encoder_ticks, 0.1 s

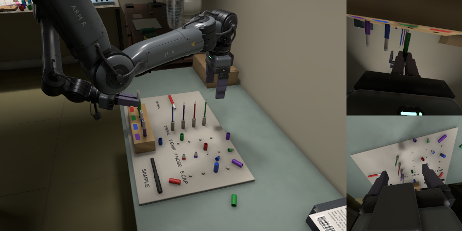R joints 12 -6 -25 87 -2 -100 28, 462 -38 983, 0 0 -100, 0 -100 0, 94. L joints -21 16 -75 77 69 17 24, 200 38 911, 96 -21 -20, 22 98 0, 11. Torso joints 639. Base. Camera 176 -724 1409, 17 78 -60, 98 -20 0
2185,1978,1763,3034,2025,908,2364,94,1805,2231,1196,2920,2829,2246,2320,11,639,0,0,2048

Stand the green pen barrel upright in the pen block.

2185,1978,1763,3034,2025,909,2364,94,1806,2227,1199,2912,2826,2249,2327,0,639,0,0,2048
